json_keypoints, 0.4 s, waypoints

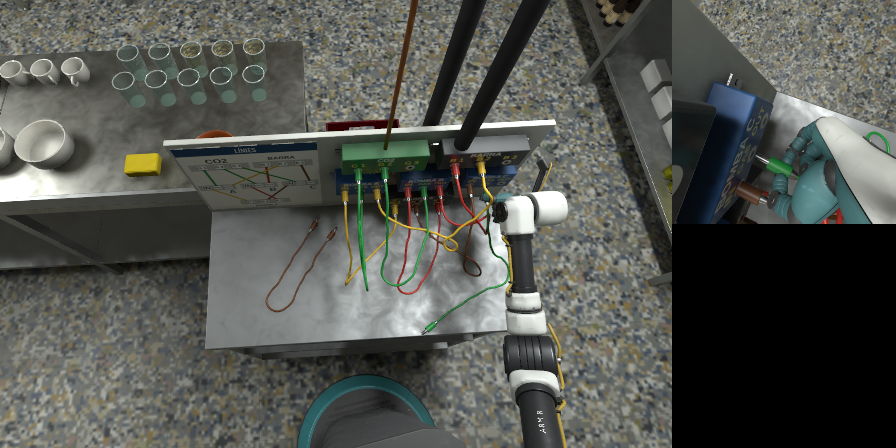R 615 -421 1013, 56 56 -61, -7 -70 -71, 4, tips 19 33 106, 18 58 107, 6 45 62, -10 44 56, -23 42 51. Base. Camera 271 55 2003, 35 -8 -93, -24 -97 -1
{"arm": {"points": [548.0, -487.9, 1086.5, 616.1, -412.4, 1021.6, 614.5, -429.0, 1004.9], "thumb": [19.4, 33.2, 106.2], "index": [18.3, 58.1, 107.3], "middle": [6.3, 45.4, 62.4], "ring": [-10.4, 43.5, 55.7], "little": [-22.5, 41.6, 50.8]}, "base": [0.0, 0.0, 0.000]}

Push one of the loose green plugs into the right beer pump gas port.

{"arm": {"points": [547.7, -490.2, 1084.3, 615.3, -413.9, 1020.1, 614.9, -428.1, 1006.0], "thumb": [21.2, 43.2, 101.8], "index": [19.9, 48.0, 101.4], "middle": [6.3, 45.4, 61.2], "ring": [-10.0, 43.8, 54.9], "little": [-22.1, 41.5, 50.8]}, "base": [-0.2, -0.1, -0.001]}
